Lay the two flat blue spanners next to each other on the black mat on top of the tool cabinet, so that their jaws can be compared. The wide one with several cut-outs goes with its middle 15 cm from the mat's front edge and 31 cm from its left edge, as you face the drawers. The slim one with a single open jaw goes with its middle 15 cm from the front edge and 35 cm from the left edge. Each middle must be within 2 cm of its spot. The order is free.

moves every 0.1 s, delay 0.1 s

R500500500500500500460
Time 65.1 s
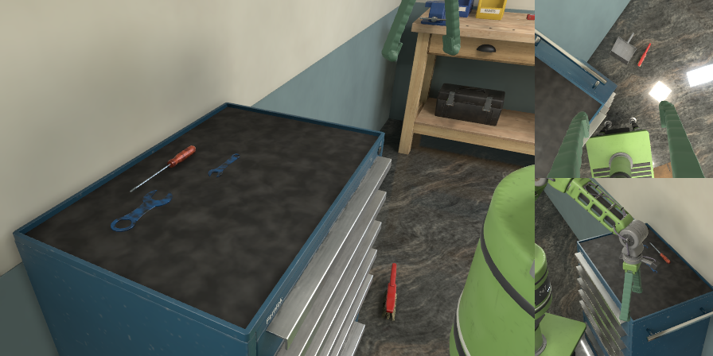C531 R585568503500600500596500529140e595446415

R496501498500499500460
R489502496500498500460
R477504491500495500500
R464506486500492500500
R454508482500490500460
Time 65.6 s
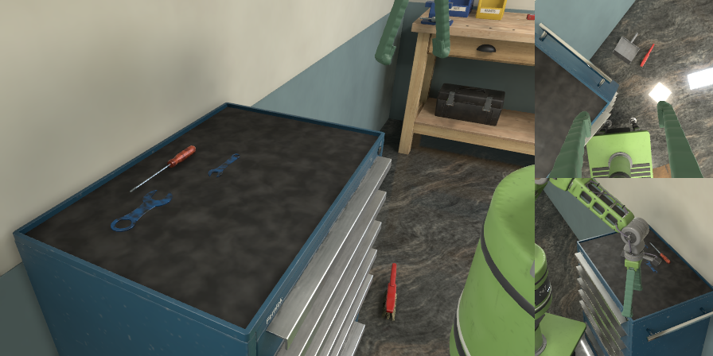C531 R578570500500600500594500534129e592446414

R449509480500489500460
R448510479500489501460
R447510480500489501461
R447511479499489501500
R447512480499490501500
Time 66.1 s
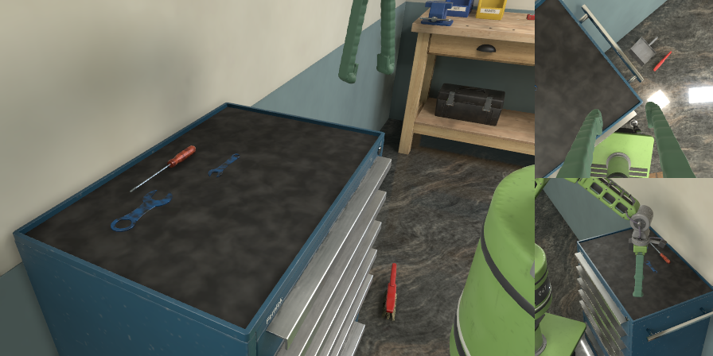C531 R549575489501600500585499553084e580445410

R448513480500490501500
R448513479500489501500
R448514479499489501500
R448515480499490502500
R448516480500490502500
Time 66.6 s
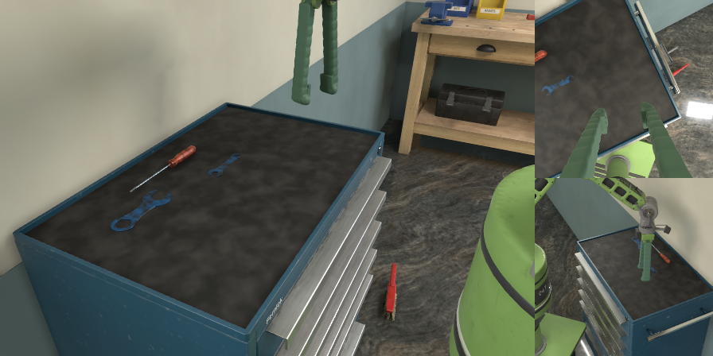C531 R520583478501600500572499569068e566449409

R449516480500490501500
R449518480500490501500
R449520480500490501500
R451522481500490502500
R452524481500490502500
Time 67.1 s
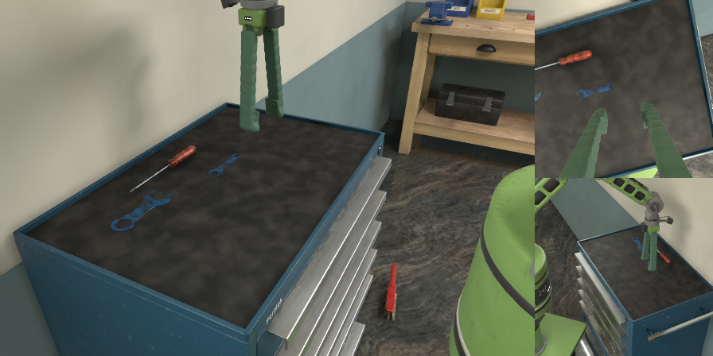C531 R491593467501600500558499582068e549458408

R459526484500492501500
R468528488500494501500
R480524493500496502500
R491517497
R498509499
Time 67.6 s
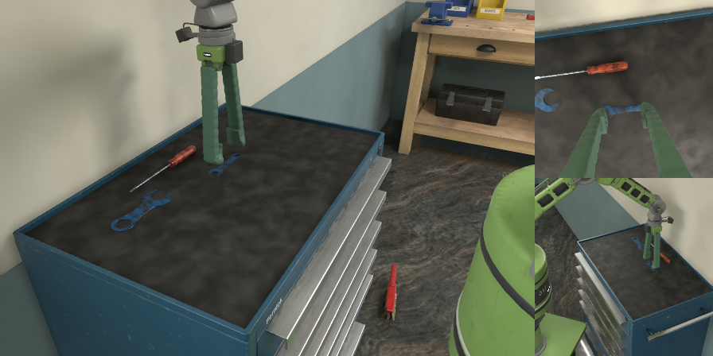C531 R474606460501600500547499588068e535470408

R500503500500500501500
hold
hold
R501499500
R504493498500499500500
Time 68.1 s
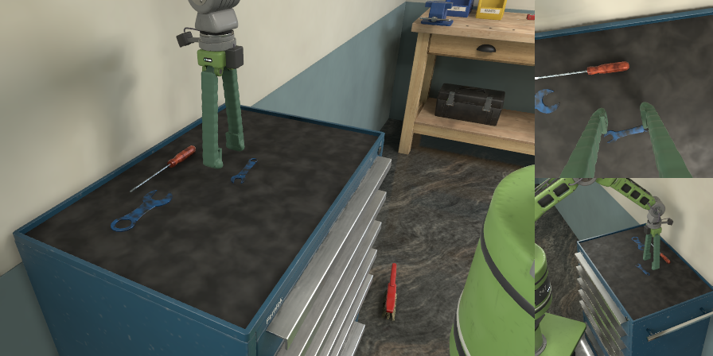C531 R473608460500600500547500588068e535471409

R509489495500497500500
R520493490500493500500
R528502486500491500500
R522508489500493500500
R511511494499496499500
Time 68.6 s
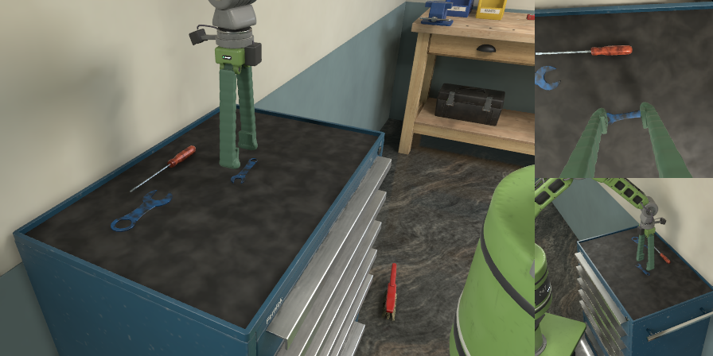C531 R483606455499600501538500593068e540464406

R504508498
hold
hold
hold
hold
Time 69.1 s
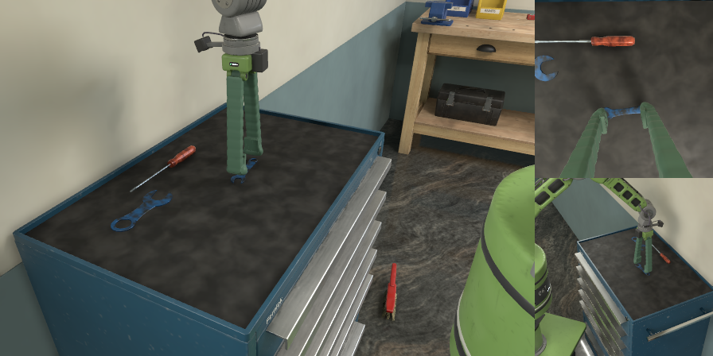C531 R485609454500600500536500593068e540464406

hold
R500504499
R499509500
R499510500
R500508500
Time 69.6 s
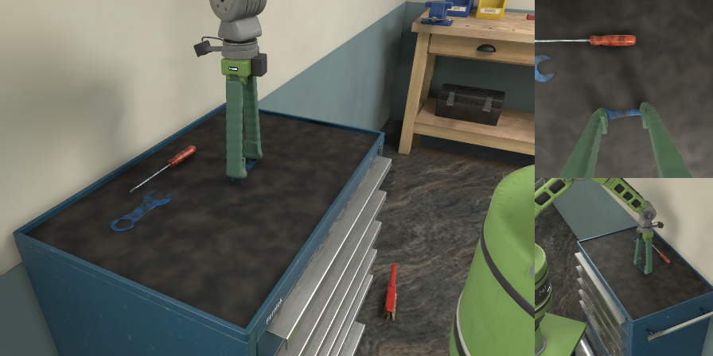C531 R484611454500600500536500593068e539465407

R501507500
R501507500
R501507500500500500500
hold
hold
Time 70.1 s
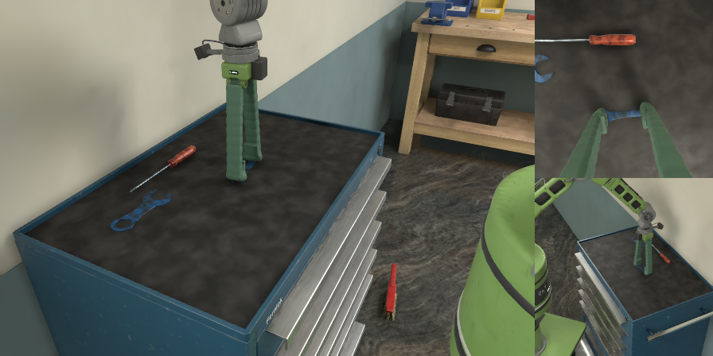C531 R484612454500600500536500593068e539466407

R501506499500497500500
R502506498500493500500
R504506497500487499500
R507506495500481499500
R509506493500476499500
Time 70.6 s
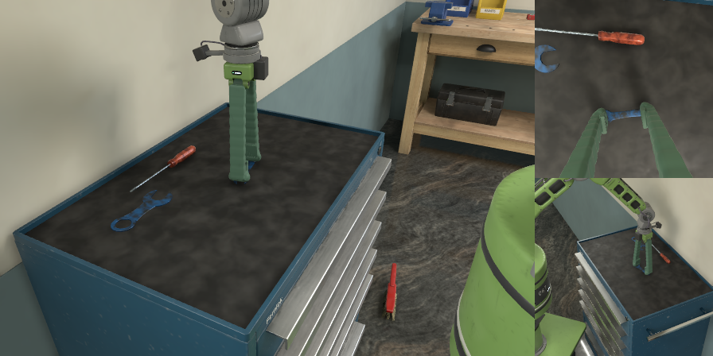C531 R485612454500600500522500598068e539465407

R510506492500473499500
R510506492500472499500
R510506492500472500500
R510506493500471500500
R510506493500471499500
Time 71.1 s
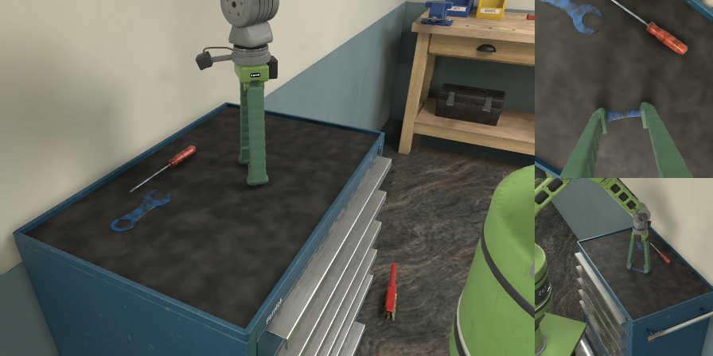C531 R489612450499600500472500596068e541462405

R510506493500472499500
R510506492500472499500
R510506492500472499500
R510506493500473500500
R509506494500477500500
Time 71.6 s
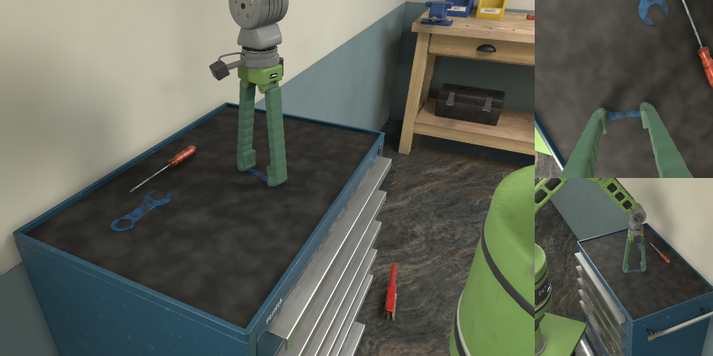C531 R493612447500600500427500569068e543459404

R508505495500482500500
R505505496500487500500
R504506497500492500500
hold
hold
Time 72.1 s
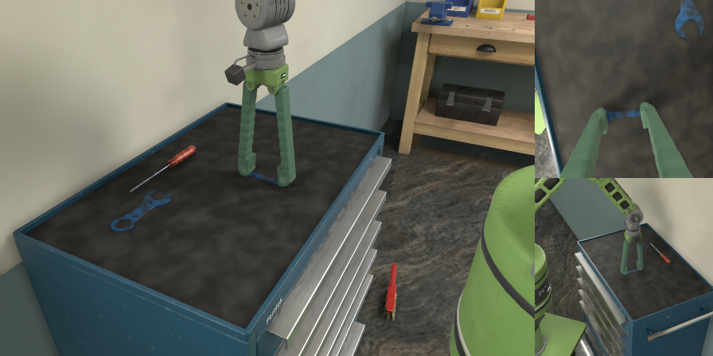C531 R496612445500600500413500549068e544458403

R502506499500499500500
hold
R502504499
R501498499500500500500
R499490498500502500510
R486482493500511500500
R474479488500520500500
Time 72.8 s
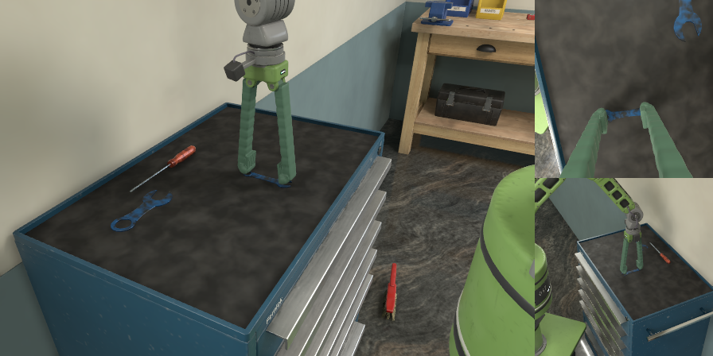C531 R495609444500600500414500551068e545456402

R466483484500526500500
R462489483500530500500
R461493482499531500500
R460496482499531501500
R461498482500531501500
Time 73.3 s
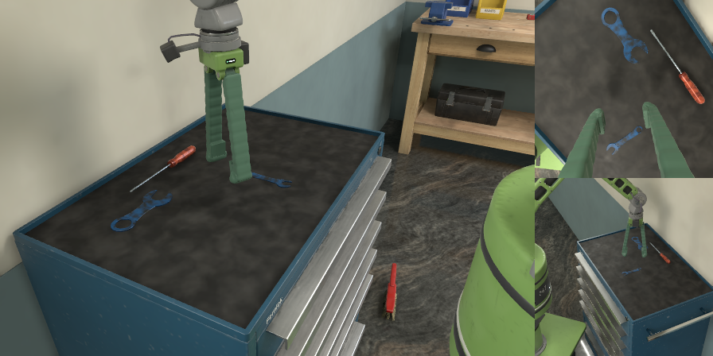C531 R475602435501600500452500588078e538458395

R461499483500531501500
R461501483500531501500
R461503483500530501500
R461504482500530501500
R462507482500530501500
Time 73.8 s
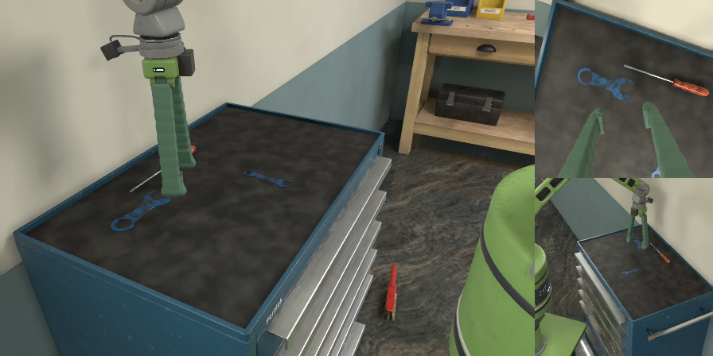C531 R453602426501600501509499600078e527466390

R467510485499526501500
R473511488499521501500
R483511493500514501500
R491511496500507501500
hold
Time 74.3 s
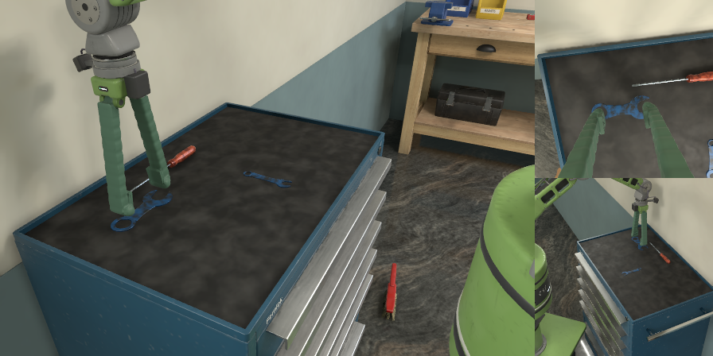C531 R439608419501600500547499588078e517478387

R500502500
R500500500500500501500
R500500500
hold
R500504500
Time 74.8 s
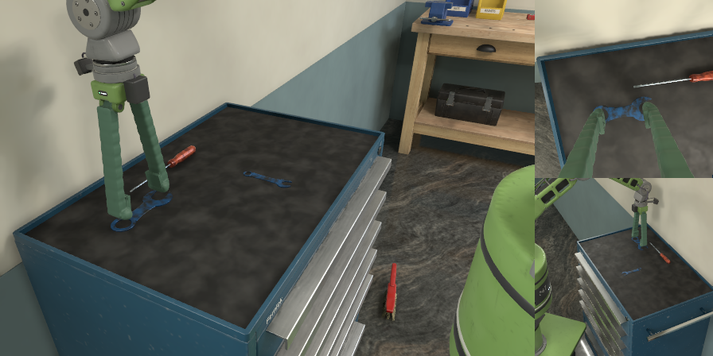C531 R438609419500600500548500588078e516479387

R500508500
R500509500
R500508500
R500507500
R500505500
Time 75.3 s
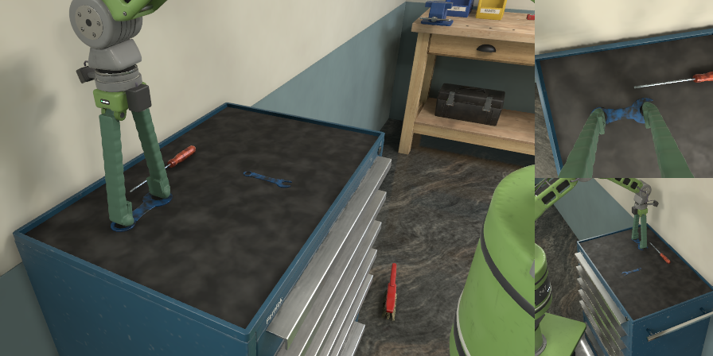C531 R438612419500600500548500588078e516481388

R500506500
hold
hold
R503506501500503500500
R508506502500507500500
R516506504500512500500
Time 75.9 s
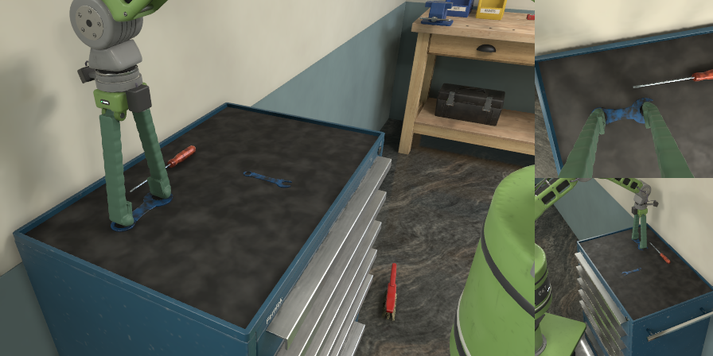C531 R439612419500600500551500586078e515481388

R523506506500517500500
R529506508499522500500
R532506508499526499500
R533506508499527499500
R534506508500527500500
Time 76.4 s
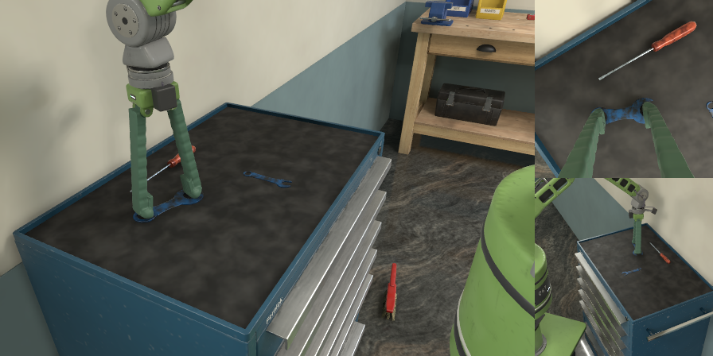C531 R452612423500600500580500560078e521473390

R534506509500527500500
R534506509499526500500
R533506508499526500500
R533506508499527499500
R533506508500527500500
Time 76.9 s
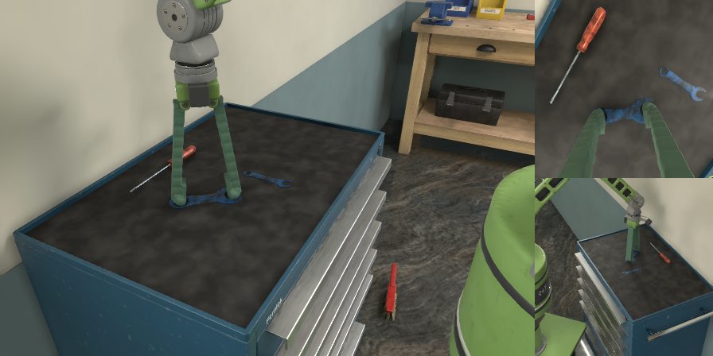C531 R469612428500600500599500515078e530465393

R533506509500527500500
R533506508500526500500
R531506508500525500500
R528506506500521500500
R523506505500517500500
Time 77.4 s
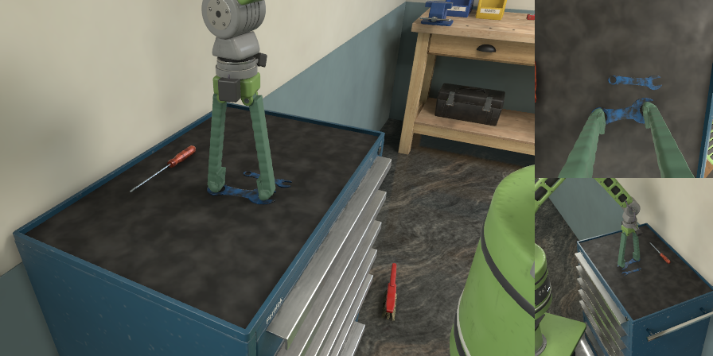C531 R485612432500600500594500466077e538459396

R516506503500512499500
R510506502501507499500
hold
hold
R503506499500500500500
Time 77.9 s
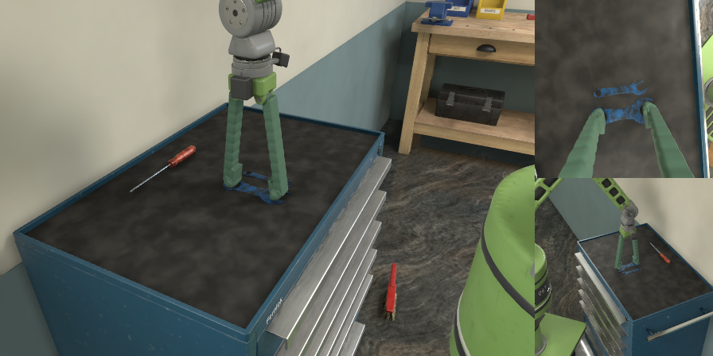C531 R490612434500600500588500452078e541457397

hold
hold
R502498499
R503489499500500500540
R503472498501500500540
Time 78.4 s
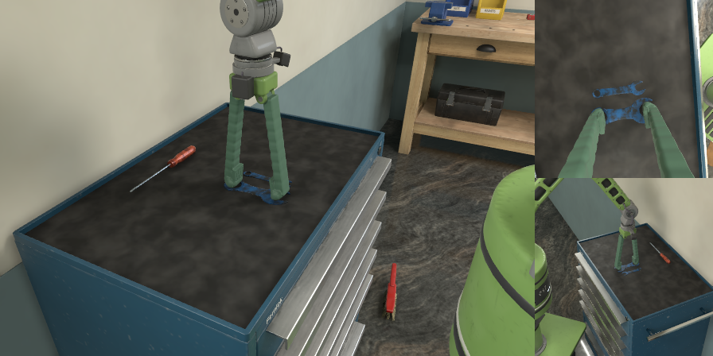C531 R491611434500600500588500452078e541456397

R507458495501500500540
R511450490500500500540
R516449487499500499540
R517454486499500499540
R514461487499500499540
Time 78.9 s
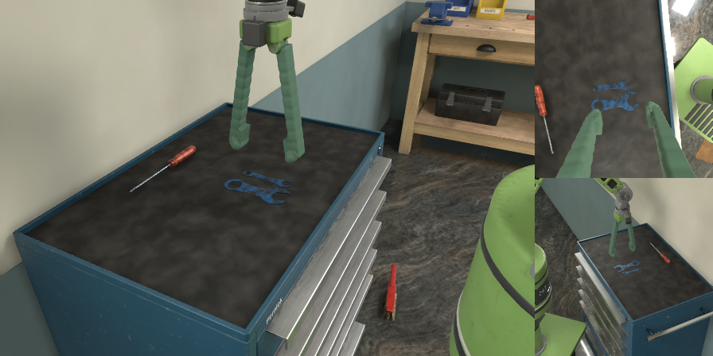C531 R496587429499600501588501452093e554443387

R510473491499500499540
R505484496500500499534
R502493498
hold
R500500500
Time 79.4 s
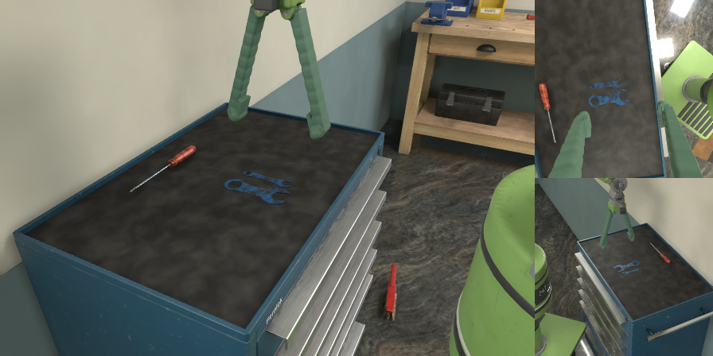C531 R500576425500600501588501452138e564436380

hold
hold
hold
hold
hold
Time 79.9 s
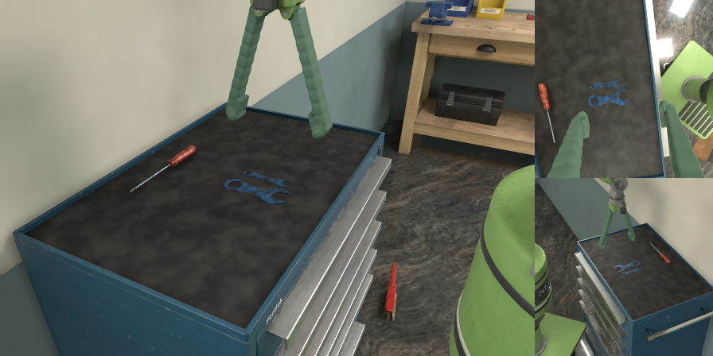C531 R500576426500600500588500452140e563436380

hold
hold
hold
hold
hold
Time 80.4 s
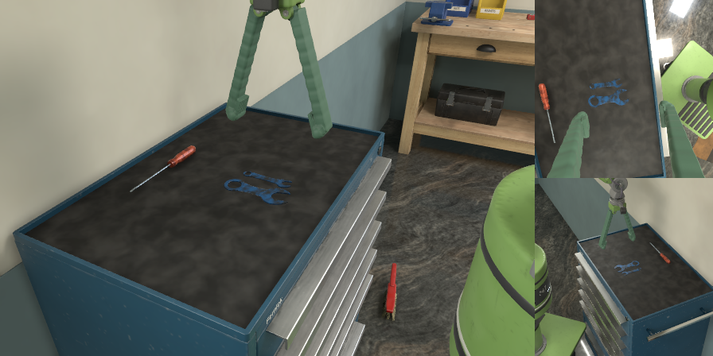C531 R500576426500600500588500452140e563436380

done
